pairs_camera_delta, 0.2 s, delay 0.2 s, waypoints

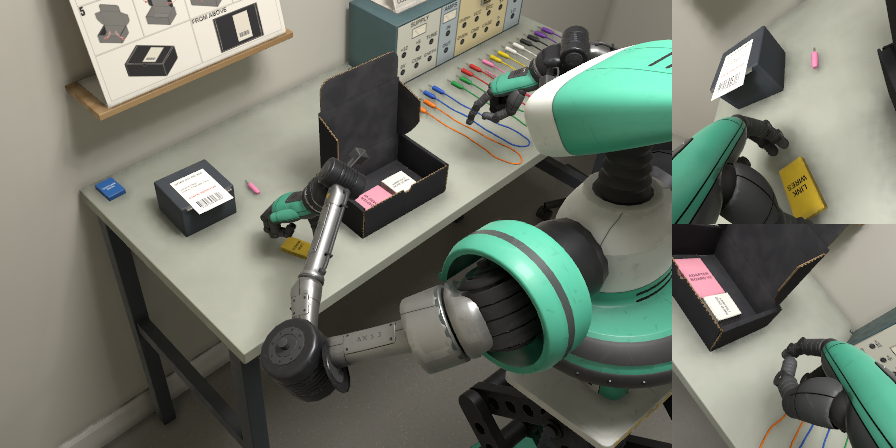R 337 -202 1502, 1 73 68, -90 -30 33, 0, tips 33 78 94, 29 109 121, 5 40 64, -10 37 59, -22 37 54. L -76 25 1405, 0 73 68, 88 32 -34, 78, tips 15 0 125, 24 -93 126, 6 -93 126, -10 -40 66, -21 -39 60. Base. Camera 1862, 0 -73 -68

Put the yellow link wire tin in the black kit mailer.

R: position x=+0 y=+0 z=-1 thumb thumb_x=+0 thumb_y=+0 thumb_z=+0 index index_x=+0 index_y=+0 index_z=+0 middle middle_x=+0 middle_y=+1 middle_z=+0 ring ring_x=+0 ring_y=+0 ring_z=+0 little little_x=+0 little_y=+0 little_z=+1 | L: position x=+4 y=+16 z=+11 rotation rx=+0.0 ry=-0.7 rz=-0.7 grip=-1 thumb thumb_x=+0 thumb_y=+0 thumb_z=+0 index index_x=+0 index_y=+0 index_z=+0 middle middle_x=+0 middle_y=+0 middle_z=+0 ring ring_x=+0 ring_y=+0 ring_z=+0 little little_x=+0 little_y=+0 little_z=+0
